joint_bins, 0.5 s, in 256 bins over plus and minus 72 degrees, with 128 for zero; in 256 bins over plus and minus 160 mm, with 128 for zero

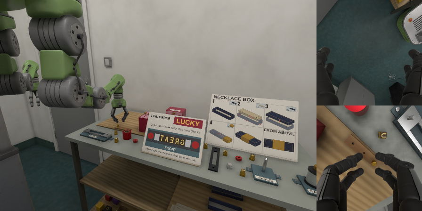R joints -19 -8 67 43 135 127 18, 502 -51 79, 0 0 -100, -72 70 0, 24, tips 18 -20 147, 18 20 147, -18 20 146, -18 -21 147. L joints 53 -4 76 37 55 -141 51, 358 567 155, 0 -1 -100, -64 -77 0, 126, tips 18 84 140, 18 -84 141, -18 -84 141, -18 84 141. Torso joints 739. Base. Camera -246 -673 456, 87 40 -28, 42 -91 1

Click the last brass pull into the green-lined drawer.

126 128 124 129 130 124 133 48 128 128 128 128 128 128 128 128 128 128 128 128 128 128 128 128 128 128 128 255 128 128 128 128 128 128 128 128 128 128 128 128 128 128 128 128
